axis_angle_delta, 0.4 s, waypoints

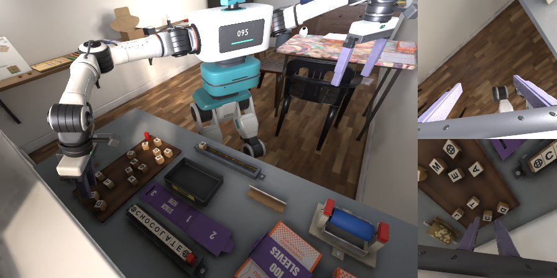R 412 -675 66, -9 -29 -95, 96 -27 -1, 36. L 482 229 228, 0 0 -100, 0 -100 0, 128. Camera 873 -435 526, -71 25 -66, 39 92 -8

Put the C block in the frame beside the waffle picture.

right position: 0.1 0.1 -3.1; rotation: 0.95 -0.30 -0.04 8.0
left position: 0.0 0.0 0.0
